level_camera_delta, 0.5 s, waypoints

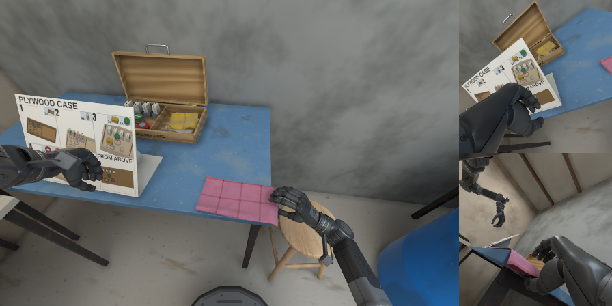R 150 558 296, -88 26 41, -23 -97 11, 45, tips 15 16 125, 21 76 125, 4 76 126, -13 77 122, -27 77 109. L -342 382 264, 0 100 0, 8 0 -100, 16, tips 15 -31 124, 21 -62 125, 4 -63 125, -13 -63 121, -28 -65 109. Base. Head 0 42. Camera 560, 0 72 69, 100 0 0

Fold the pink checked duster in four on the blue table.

R503493499500500500482t500509500i500490500m500489500r500490500l500490500 L500500500500500500501t500501501i500500500m500500500r500500500l500500500 B500500500 E503500
